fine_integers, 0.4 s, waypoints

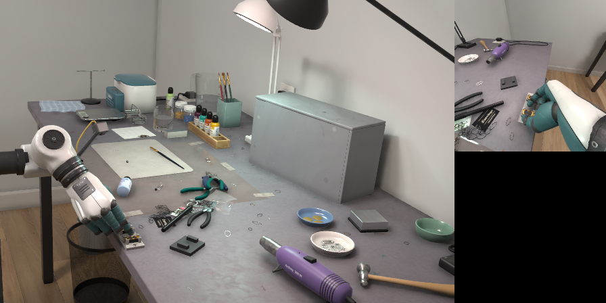R 398 -416 773, 60 3 -80, 5 -100 0, 9, tips 15 30 124, 15 64 125, 6 44 74, -10 41 66, -22 39 59. Base. Camera 146 -1447 1313, 39 86 -33, 92 -38 8
39849,-41550,77261,-29590,-791,-9918,886,1517,2989,12430,1541,6380,12514,630,4369,7395,-967,4053,6585,-2171,3906,5921,0,0,0

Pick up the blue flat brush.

38753,-41712,79002,-29570,-823,-10023,830,1498,2984,12450,1490,6430,12519,622,4333,7379,-974,3959,6463,-2137,3895,5841,-2,-35,-1
